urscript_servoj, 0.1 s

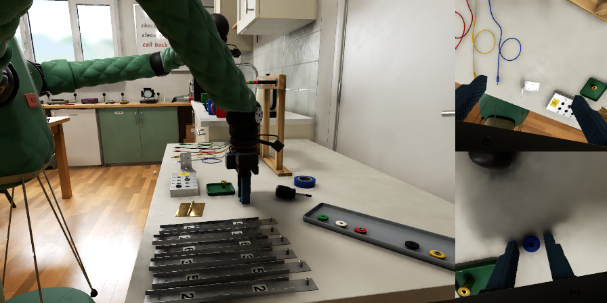R joints -43 131 15 111 109 -49 47, 688 -458 16, 0 0 -100, -20 -98 0, 34. L joints 98 17 -82 95 -81 100 -101, 730 -117 270, 0 0 -100, 0 -100 0, 110. Torso joints 564. Camera 414 -1086 294, 34 91 -23, 94 -35 -1
servoj([-0.7536, 2.2783, 0.2612, 1.9457, 1.8939, -0.8487, 0.8221]) # right
rq_move(177) # right
servoj([1.7170, 0.2907, -1.4279, 1.6538, -1.4212, 1.7394, -1.7558]) # left
rq_move(0) # left
set_torso([0.564])

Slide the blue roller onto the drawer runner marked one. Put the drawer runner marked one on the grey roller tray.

servoj([-0.7344, 2.2735, 0.2610, 1.9495, 1.9018, -0.8646, 0.8160]) # right
servoj([1.7207, 0.2723, -1.4256, 1.6616, -1.4150, 1.7401, -1.7198]) # left
rq_move(93) # left
